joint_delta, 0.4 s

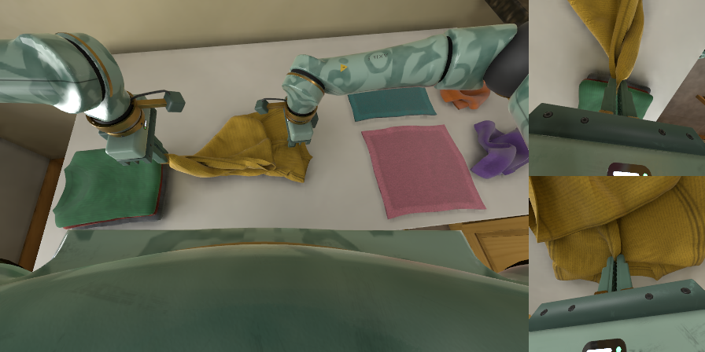R joints 92 24 -108 103 -126 84 -39, 437 -76 807, 0 1 -100, 99 13 0, 3. L joints 104 59 -105 140 113 -98 27, 340 223 911, 0 1 -100, -99 -12 0, 5. Torso joints 282. Base. Head 0 69. Camera 145 0 1291, 36 0 -93, 0 -100 0

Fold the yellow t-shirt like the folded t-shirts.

R541516512563513539523497 L500500500500500500501495 B500500500
